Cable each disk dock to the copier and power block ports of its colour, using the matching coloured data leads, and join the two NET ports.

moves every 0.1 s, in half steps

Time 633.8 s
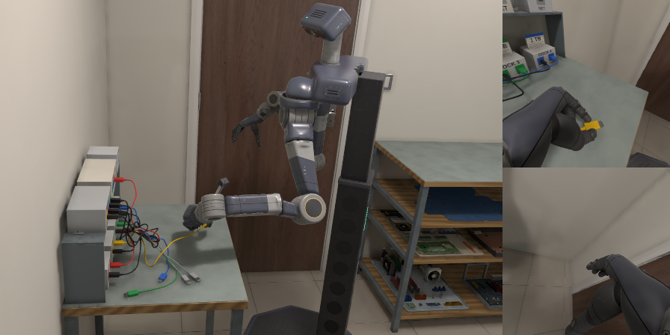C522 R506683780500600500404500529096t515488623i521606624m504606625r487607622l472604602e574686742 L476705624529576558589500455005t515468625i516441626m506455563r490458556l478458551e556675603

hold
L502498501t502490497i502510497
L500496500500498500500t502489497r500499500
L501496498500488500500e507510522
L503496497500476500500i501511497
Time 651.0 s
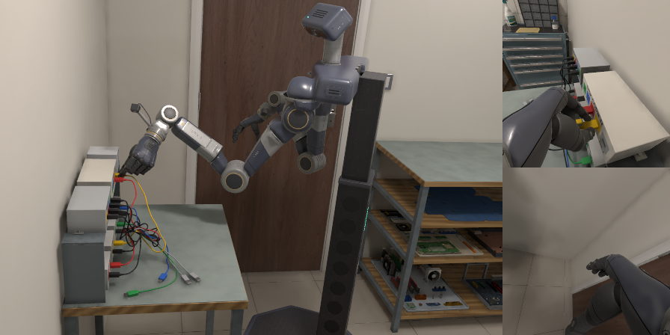C522 R507683780500600500404500529096t515488623i521606624m504606625r487607622l472604602e574686742 L411661614438577485477500597002t514465623i515440626m507455563r490457556l478458551e498670646

L500500500t508473488i507533483
L504500501t507474489i506531485
L506500502t506476490i506529486
Lt505477491i505528487
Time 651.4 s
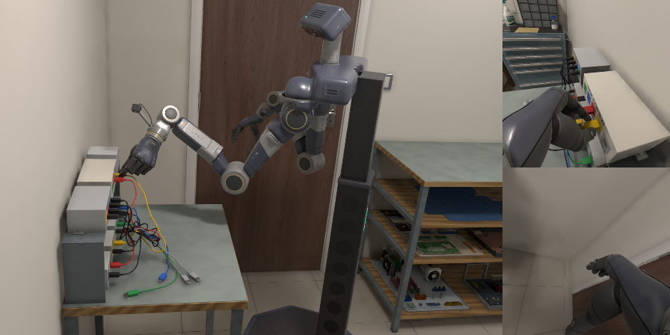C522 R506683780500600500404500529096t515488623i521606624m504606625r487607622l472604602e574686742 L411661614437577486478500598003t516466624i516440626m507455563r490457556l478458551e499671646

Li505528488
Lt505478491i505527488
hold
Lt503483494i503521492
L502500501t501494499i501507498
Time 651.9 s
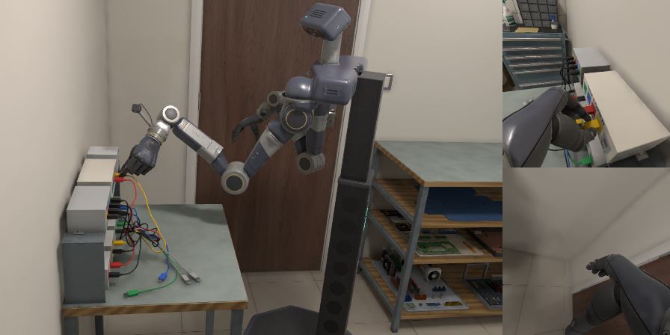C522 R506683780500600500404500529096t515488623i521606624m504606625r487607622l472604602e574686742 L412661614437577486478500598003t516466624i516440626m507455563r490457556l478458551e500671646

Lt500501500i501499500
Lt501502500i501498500
Lt500503500i500497500
Lt500504500i499497500
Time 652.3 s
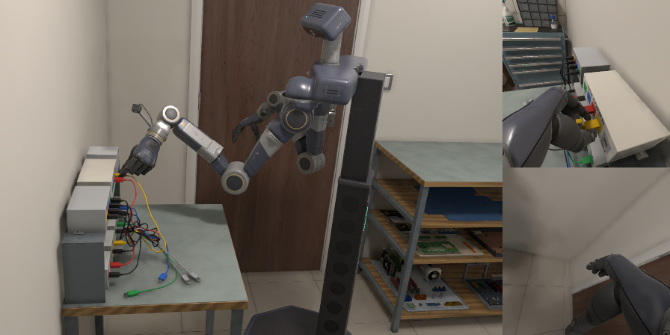C522 R507683780500600500404500529096t515488623i521606624m504606625r487607622l472604602e575686742 L412661614437577486479500598007t516468624i516438627m507455563r490457556l478458551e500671646

Lt500505500i499494499m500502503r500502504l500502504
Lt499503500i499496499m500503505r500501504l500501503
Li499497499m500500506r500502507l501502506
Lm500500504l501500503
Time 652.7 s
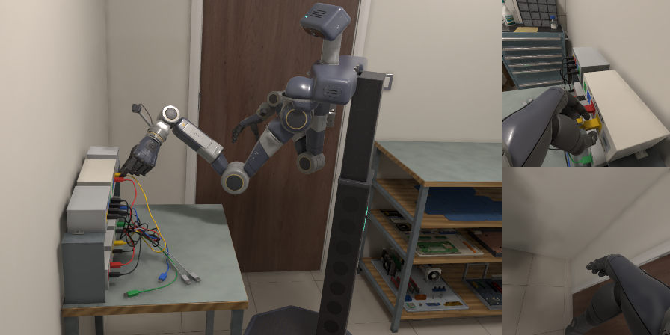C522 R506683780500600500404500529096t515488623i521606624m504606625r487607622l472604602e575686742 L411661614437577486479500598012t515473624i515435625m507457567r490459560l478460555e500671646

L505496498m500500503r500500504l500500503
L515486499m500500502r500500502l500500502
L529474502m500500502r500500502
L550474508m500500502r500500502
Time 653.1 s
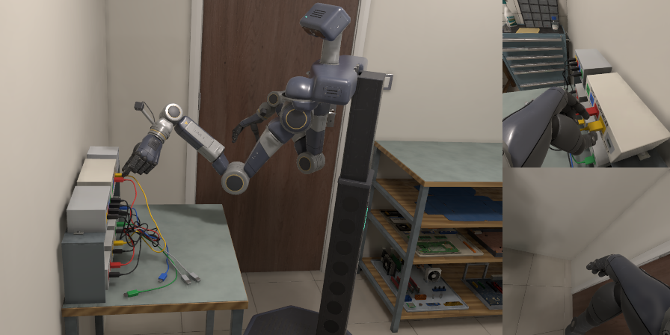C522 R506683780500600500404500529096t515488623i521606624m504606625r487607622l472604602e575686742 L415659614437577486478500598013t515473624i515433625m507457570r490459564l478460558e500671646

L570480513i500501500m500500502r500500502l501500501
L586492515499498502500m499500502
L597504514499498504500m499500502
L600518511498496506500m500499502l500501501
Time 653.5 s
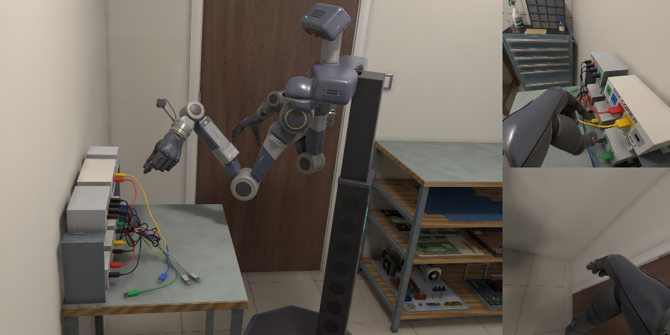C522 R506683780500600500404500529096t515488623i521606624m504606625r487607622l472604602e575686742 L433657617436575485478500597012t515473624i515433625m506457573r490459566l479460559e510678646

L598530506498494506500
L593544502498494506500m500499501
L586554498498494506500
L575566493498494506500
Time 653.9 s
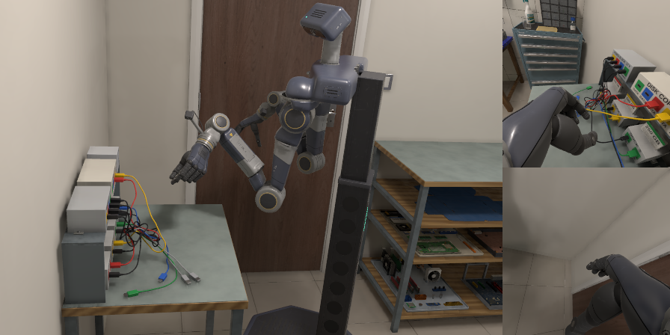C522 R506683780500600500404500529096t515488623i521606624m504606625r487607622l472604602e574686742 L453666618433572481473500596013t515473624i515433625m506456574r490460566l479461560e533685643

L561576491500496506500
L540578489500494506500
L523572489498494506500
L512558492498496506500
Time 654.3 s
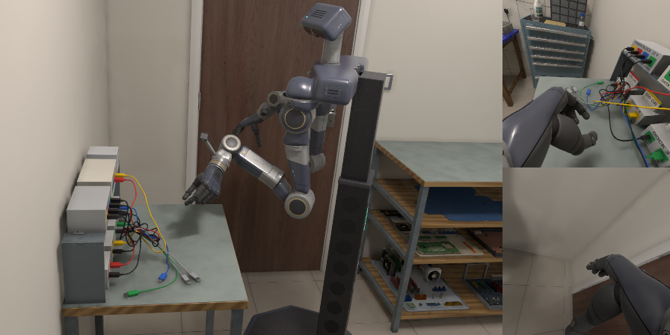C522 R507683780500600500404500529096t515488623i521606624m504606625r487607622l472604602e574686742 L462682615430568478470500595013t515473624i515433625m506456574r490460566l479461560e556685637

L505542493498496506500
L503522497499496504500
hold
hold
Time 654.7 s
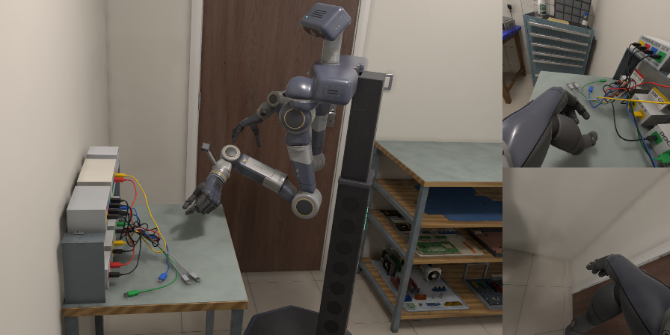C522 R506683780500600500404500529096t515488623i521606624m504606625r487607622l472604602e574686742 L463688615429566475467500595013t515473624i515434625m506456574r490460566l479461560e560685636

hold
L497508490499484502500t500496500i500504500
L494520481499468504500t500497500i500503500r500500499l500500499
L491528473498464506500t501493498i501507498m500500497r500500497l500500498
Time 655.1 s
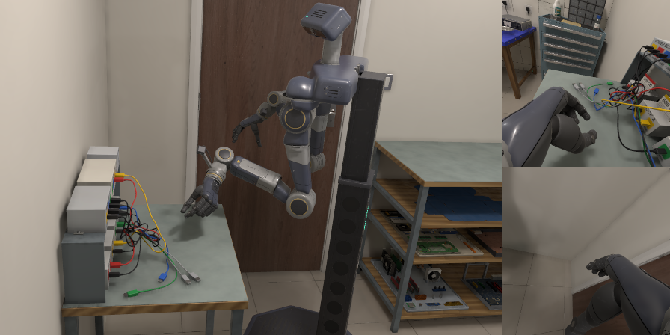C522 R507683780500600500404500529096t515488623i521606624m504606625r487607622l472604602e574686742 L462691611432564464453500588009t515470624i515436625m506456574r490460566l479461559e555686637

L491534467498462506500t500499500i500501500m500500501r499500500l500499500
L489540460496462505500t500496499i500504499m500500499r500500499l500499500
L488544453496464505500t499501501i499499501m500500502r500500502l500500501
L487548448497464503500t500499500i500501500m500500501r500500501
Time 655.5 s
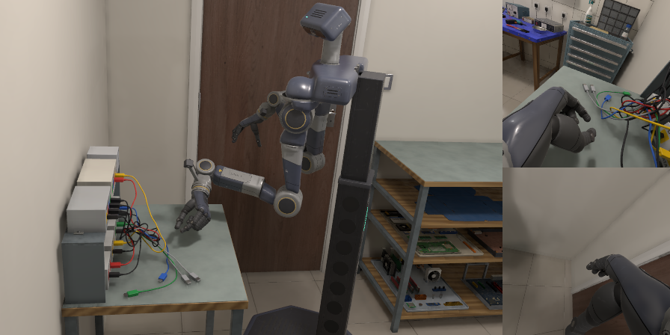C522 R506683780500600500404500529096t515488623i521606624m504606625r487607622l472604602e574686742 L459699603441561446433500574004t515467623i516439625m506457573r490460565l478461559e545686640

L484548450497466503500t500502501i500498501
L481542453497472503500
L478532456499478502500l501500500
L478518460499488502500
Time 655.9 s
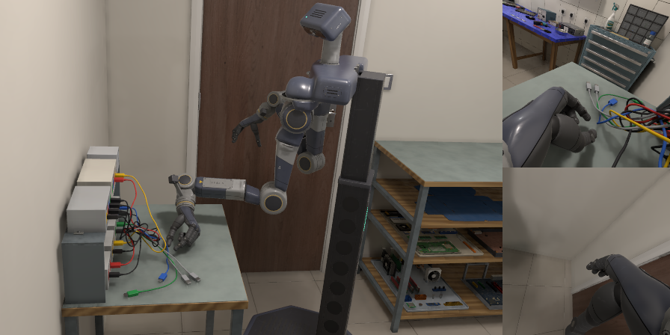C522 R506683780500600500404500529096t515488623i521606624m504606625r487607622l472604602e574686742 L455709590455558433417500556007t515469624i516437626m506457574r490460566l479461560e532685642

L482508468
L486502476
L490498481
hold
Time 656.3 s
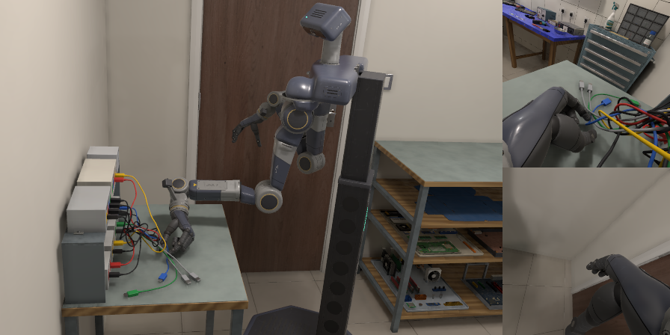C522 R507683780500600500404500529096t515488623i521606624m504606625r487607622l472604602e574686742 L451710585455558432417500556007t515469624i516437626m506457574r490460566l479461560e528684642

hold
hold
Lt500494500i500505500
hold
Li501506500
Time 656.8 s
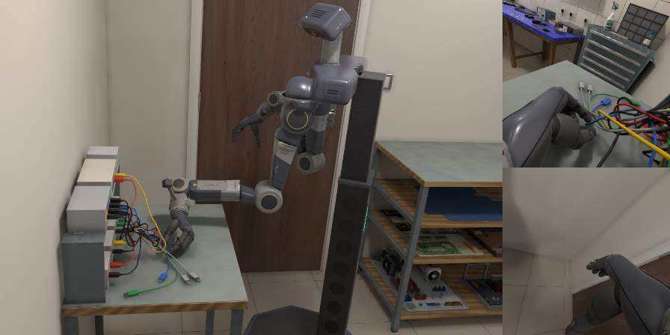C522 R506683780500600500404500529096t515488623i521606624m504606625r487607622l472604602e574686742 L451710585455558432417500556002t515465625i516441626m506457574r490460566l479461560e528684642

Lt500495500i501506500
Lt500495500i501506500
Li501506500
Lt500495500i501506499
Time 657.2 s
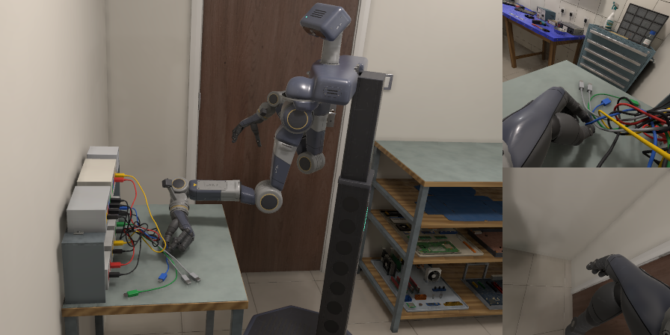C522 R506683780500600500404500529096t515488623i521606624m504606625r487607622l472604602e574686742 L451710585455558432417500556000t515460625i517447626m506457574r490460566l479461560e528684642

Lt500494500i501506498
hold
Lt500494499
Lt500495497i500505498m500500499r500500499
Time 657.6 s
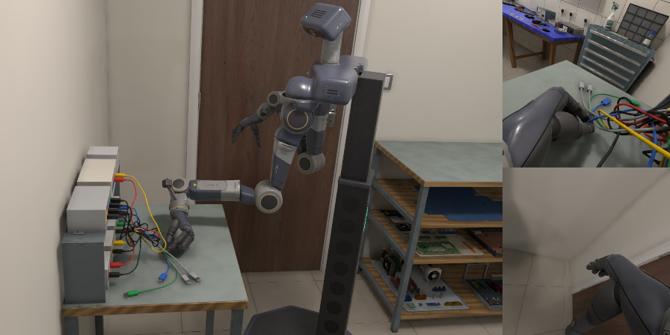C522 R506683780500600500404500529096t515488623i521606624m504606625r487607622l472604602e574686742 L451710585455558432417500556000t515458626i517448626m506457574r490460566l479461560e528684642

Lt501490496i502512496m500500497r500500497l500500497
Lt501489496l501500497
Lm500500497r500500497
Lm500500497r500500497l501499497
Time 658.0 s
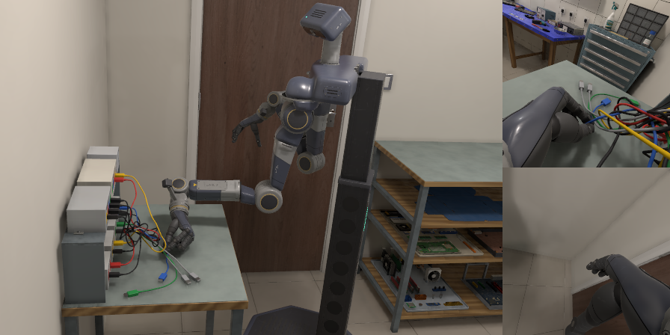C522 R506683780500600500404500529096t515488623i521606624m504606625r487607622l472604602e574686742 L451710585455558432417500556000t515458625i518449626m506457571r490460563l479461557e528684642

L503502503m500500497
L505510508m500500497r500500497
L506512517500498500500m500500497r500500497l500500498
L506508524500496500500m500500497l500500498
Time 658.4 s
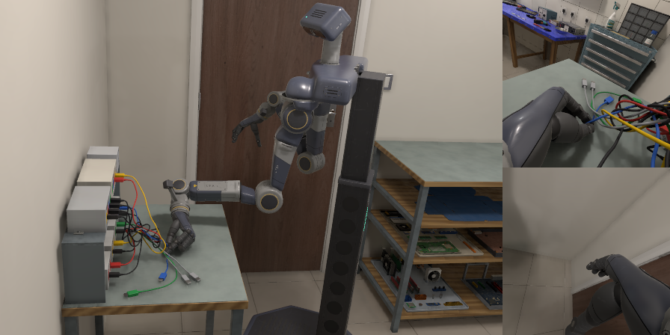C522 R506683780500600500404500529096t515488623i521606624m504606625r487607622l472604602e574686742 L452712588455558432416500555000t515458625i519449626m506456567r490460559l479460554e528685642

L505504527500494500500m500500497r500499497l500500498
L505500527500492500500m500500497l500499498
L507500528500492500500
L507500528500492500500t501490497i500509497m500499498r500499499
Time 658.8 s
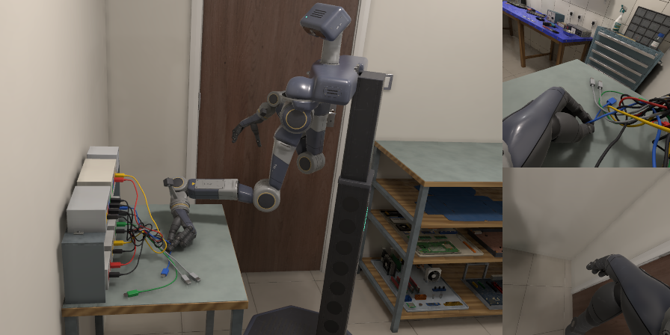C522 R506683780500600500404500529096t515488623i521606624m504606625r487607622l472604602e574686742 L453712594459558429413500550000t515458625i519450626m506456564r490459557l479459552e527684643

L506498530500492500500t501492498i499506498m500499500r500498500
L506498530500492500500t501493498m500500502r500499501l500500502
L505498527500492500500m500500503r500500502
L504498523502492501500m500500503r500501503l500501502e486494520
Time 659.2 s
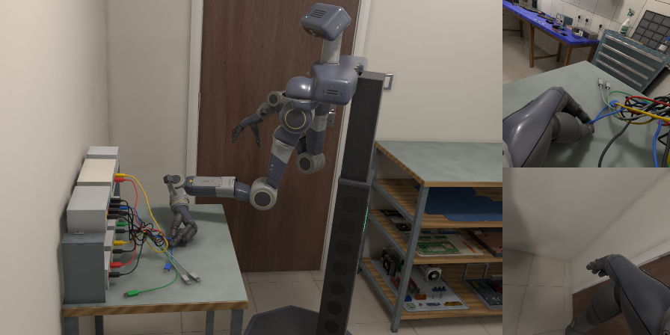C522 R506683780500600500404500529096t515488623i521606624m504606625r487607622l472604602e574686742 L454712600464558427411500545000t514459625i517450625m506456566r490458558l478459553e524683645

L505500517502494501500l500501502e489494524
L503500510500496500500m500500502e493498514
hold
Lt501491498i501507498
Li501508497
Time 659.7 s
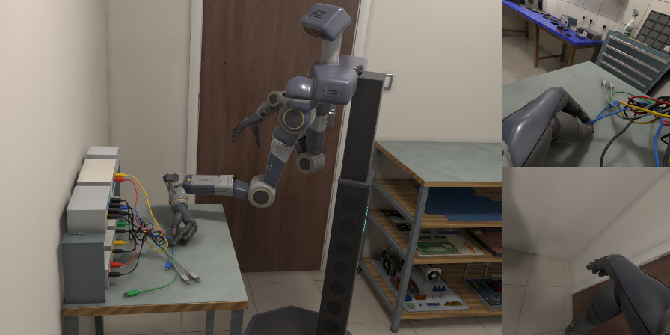C522 R506683780500600500404500529096t515488623i521606624m504606625r487607622l472604602e574686742 L454712602466558426409500542000t514459625i517450625m506456568r490459560l478460555e523683648

L504498506t502489497i502509497m500500498r499499499l500499499
L506498513t502492498i501507498e504498512
L508498518m500500499r500500499e508498520
L509496521m500500501r500501500l501500500e507498522
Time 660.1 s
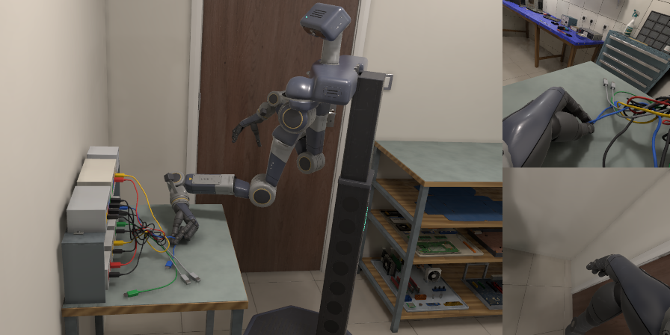C522 R506683780500600500404500529096t515488623i521606624m504606625r487607622l472604602e574686742 L455712604466558427409500542000t514459626i517449625m506456566r490458559l478459554e524683650

L511496521r500501501l501501501e508498524
L511498523t501491497e508498524
L509498522e507498526
L509498522i501508497e507496528
